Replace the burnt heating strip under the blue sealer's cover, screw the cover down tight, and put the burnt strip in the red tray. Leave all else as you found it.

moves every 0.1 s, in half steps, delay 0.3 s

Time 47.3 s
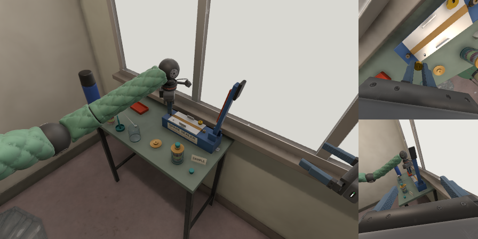C541 R594606336445507584584505554110e573665193 L489648435500600500490500401020e389624363

L444512549502600499500e474460518
L449524545502600499500e479466515
L453536540500602500500
L460550533500602500500
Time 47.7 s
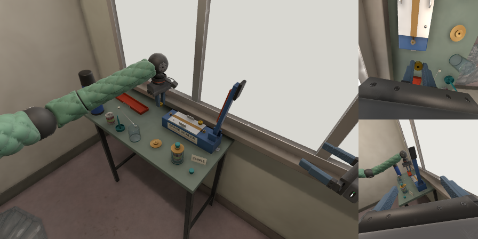C541 R594606336445507584584505554110e573665193 L477648447500600500423500436020e378612369

L473560524502602499500
L480566516502602499500
L487566509500596500500e514498502
L495556503500582500500e517498503
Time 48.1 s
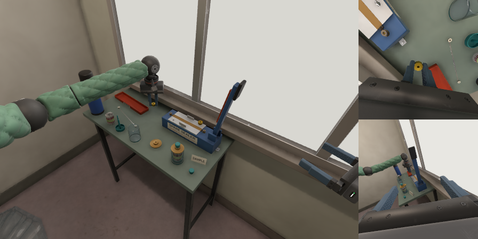C541 R594606336445507584584505554110e573665193 L468655455500600499400500497020e373607371

L498540501502556499500
L498528497502526499500
L498514497500506500500
hold
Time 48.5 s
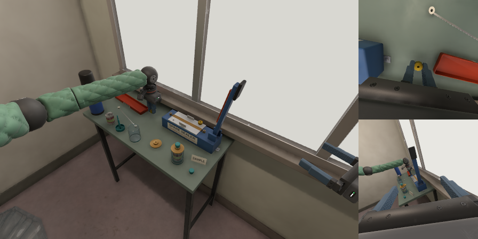C541 R594606336445507584584505554110e573665193 L464671459500600499427500568020e372606372

hold
hold
hold
hold
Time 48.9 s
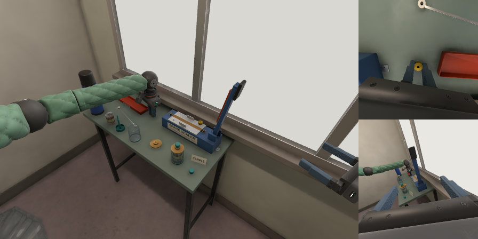C541 R594606336445507584584505554110e573665193 L464675458500600500436500577020e373607371

hold
hold
L499496498500500500513
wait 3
L499488498
L499472498
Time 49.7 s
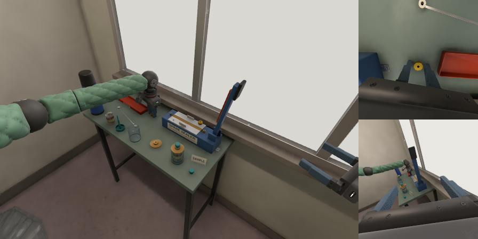C541 R594606336445507584584505554110e573665193 L464675458500600500436500577033e373607371

L499452498502516499500
L499440496502546499500
L506432488500572500500
L520426476500586500500
L533432463500592500500e507462517
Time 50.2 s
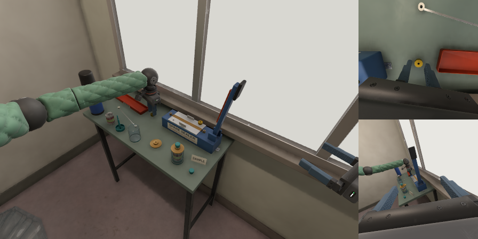C541 R594606336445507584584505554110e573665193 L464670458500600500439500579033e372605372

L543440453500594500500e513464518
L553454446500596500500
L558466443500596500500
L560472443500594500500
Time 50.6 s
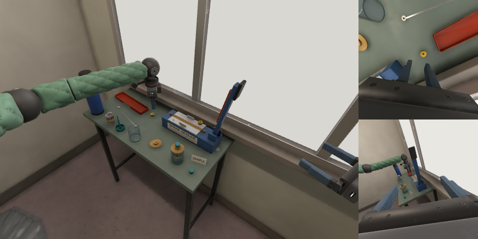C541 R594606336445507584584505554110e573665193 L469655454500600500496500600033e369598375

L563478447500594500500
L568484450500594500500
L575488453500596500500e558486513
L575490457500596500500e564482514
